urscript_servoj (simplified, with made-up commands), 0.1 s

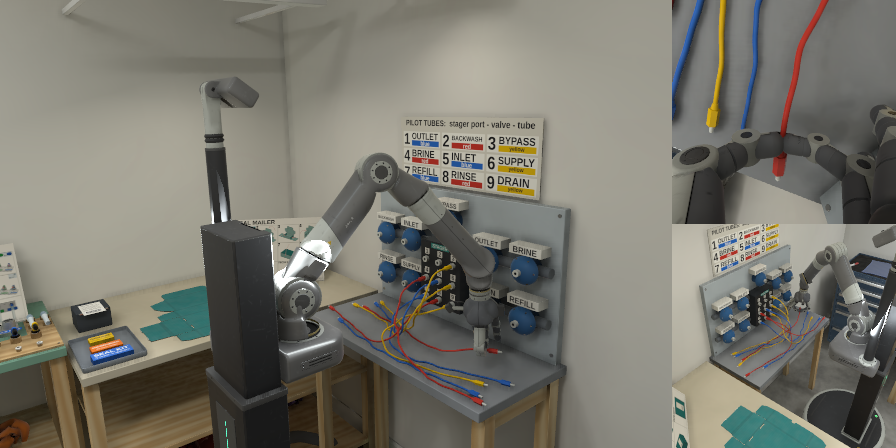R joints 13 33 -13 107 5 41 -78, 569 -213 62, 10 -1 -99, 84 53 8, 0, tips 0 -12 156, 30 100 174, 0 7 159, -30 99 175. Torso joints 722. Base. Camera -611 -1155 810, 56 80 -23, 81 -58 -4
servoj([0.2216, 0.5783, -0.2332, 1.8751, 0.0830, 0.7198, -1.3678])
rq_move(255)
set_thumb([0.000, -0.012, 0.156])
set_index([0.030, 0.100, 0.174])
set_middle([0.000, 0.007, 0.159])
set_ring([-0.030, 0.099, 0.175])
set_torso([0.722])
set_base([0.000, 0.000, 0.0000])

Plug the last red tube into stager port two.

servoj([0.2316, 0.4403, -0.1971, 1.9714, 0.0561, 0.7294, -1.4543])
rq_move(254)
set_thumb([0.000, -0.002, 0.150])
set_index([0.030, 0.097, 0.175])
set_middle([0.000, -0.012, 0.147])
set_ring([-0.030, 0.096, 0.176])
